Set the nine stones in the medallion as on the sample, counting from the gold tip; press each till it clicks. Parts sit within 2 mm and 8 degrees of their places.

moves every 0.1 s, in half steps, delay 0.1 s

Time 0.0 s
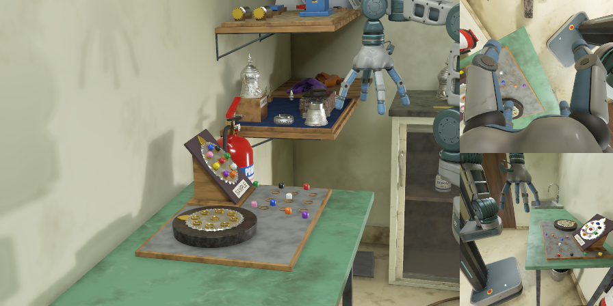C516 R597593704500600500506500400161t500407658i593500658m500593658r407500658e647537660

hold
B500500497
B500500489
B500500476
R501500502 B500500464
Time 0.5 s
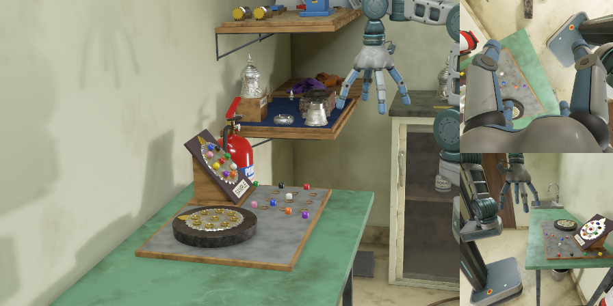C516 R599593707500600500503500400161t500407658i593500658m500593658r407500658e648537661

B500500454
B500500445
B500500437
R503500501 B500500431
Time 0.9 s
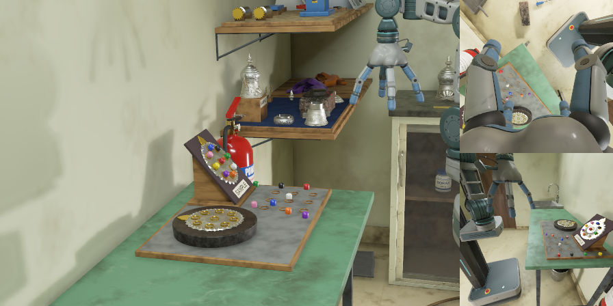C516 R614593718500600500487500401161t500407658i593500658m500593658r407500658e655537665

B500500427
B500500424
B500500422
B500500421
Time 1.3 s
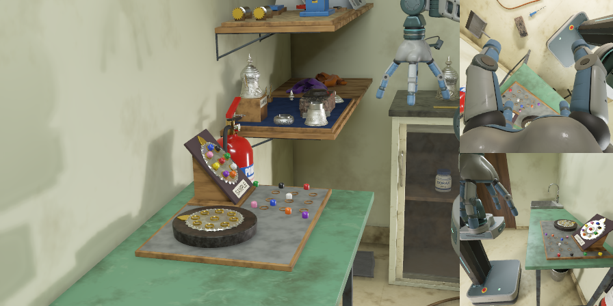C516 R634593728500600500467500405161t500407658i593500658m500593658r407500658e662537667

B500500423
B500500428
B500500434
B500500440
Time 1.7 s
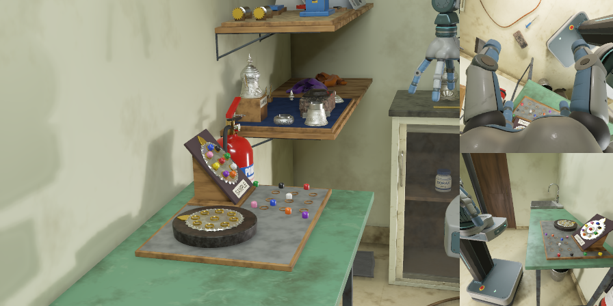C516 R661593735500600500445500417161t500407658i593500658m500593658r407500658e674537669

B500500448
B500500458
B500500470
R497500499 B500500481
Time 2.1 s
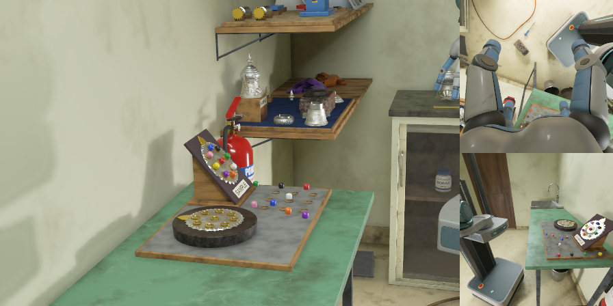C516 R675593736500600500435500424161t500407658i593500658m500593658r407500658e680537669

hold
R496498500 B506500506
R498498501 B517500522
R495500503 B529501540
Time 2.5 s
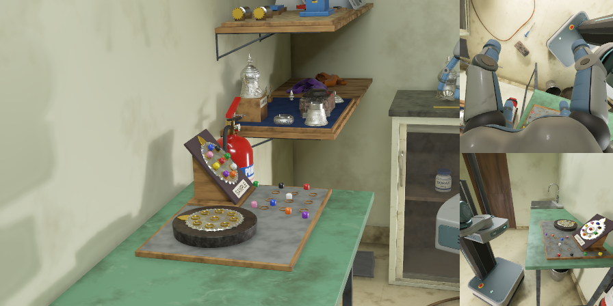C516 R675593737500600500434500425161t500407658i593500658m500593658r407500658e680537670

B539502554
R496500500 B547503563
B552503567
B553503568
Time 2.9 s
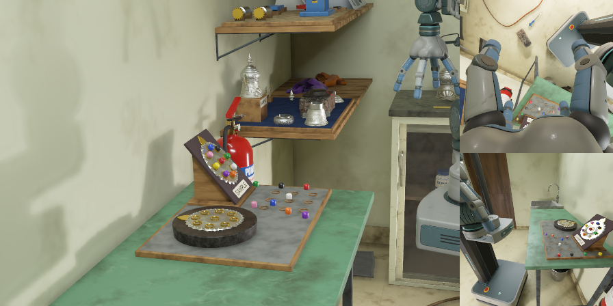C516 R635593748500600500450500413161t500407658i593500658m500593658r407500658e653537683

R499498498 B550503565
B544503558
B536502546
B525501530
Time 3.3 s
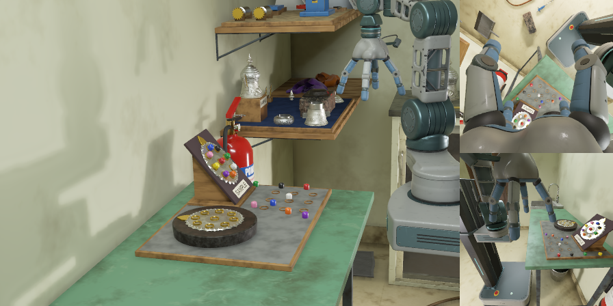C516 R601593750500600500465500406161t500407658i593500658m500593658r407500658e632537689

R504500500 B512501513
R507500500
hold
hold
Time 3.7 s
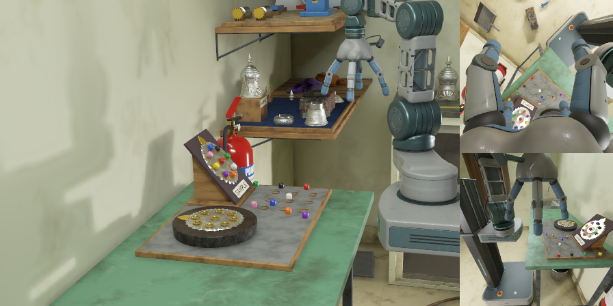C516 R594593750500600500468500405161t500407658i593500658m500593658r407500658e624537690

hold
hold
hold
hold
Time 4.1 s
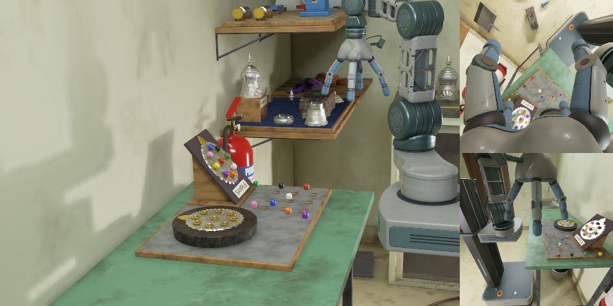C516 R593593750500600500468500405161t500407658i593500658m500593658r407500658e624537690

B500500500
Re510500501
Re519500500
hold
Rt500502500i498500500m500498500r502500500e518500498
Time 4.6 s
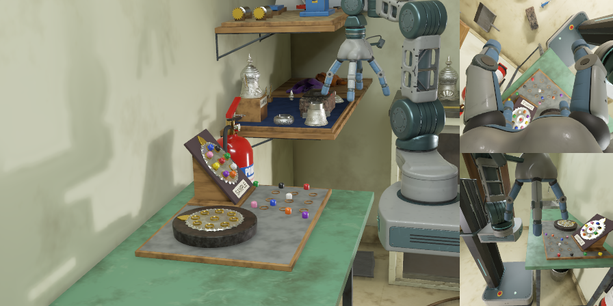C516 R593593750500600500468500405161t500407658i593500658m500593658r407500658e626537690

R489506502t500512500i488500500m500488500r512500500e500500486
R489514498e474502467
R482524490t500511500i489500500m500489500r511500500e467504467
R476530485502498499500t500511499i490500499m500490499r510500499e478502481
